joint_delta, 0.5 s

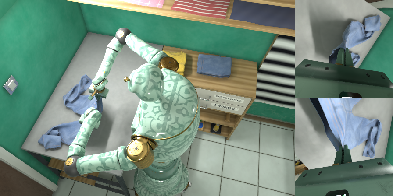R joints 106 29 -128 109 -125 63 -20, 464 -146 191, 26 0 -96, 96 0 26, 3. L joints 78 26 -97 110 76 -95 31, 450 58 188, 40 -5 -91, 92 5 40, 2. Torso joints 429. Base. Camera -107 565 1501, 17 -51 -84, -96 -28 -2

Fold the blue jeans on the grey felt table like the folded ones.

R596516539459689573304497 L621504550434776432394500 T499 B500500500
